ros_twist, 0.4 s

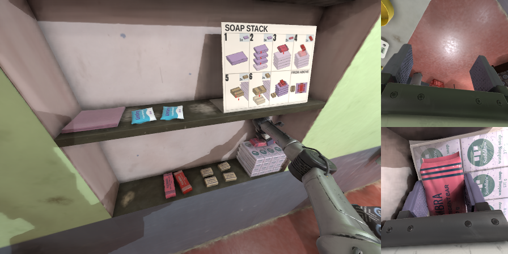R 372 -864 190, -25 -43 -86, -87 50 1, 56. L 486 388 409, 0 0 -100, 0 -100 0, 94. Head -42 33. Camera 226 -60 715, 62 -57 -54, -67 -74 0

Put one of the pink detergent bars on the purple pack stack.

right_twist: {linear: {x: 0.001, y: 0.000, z: -0.016}, angular: {x: -0.02, y: -0.01, z: 0.00}}
right_gripper: {position: 0.071}
left_twist: {linear: {x: 0.000, y: 0.000, z: 0.000}, angular: {x: 0.00, y: 0.00, z: 0.00}}
left_gripper: {position: 0.094}
head: {pan: 0.00, tilt: 0.00}
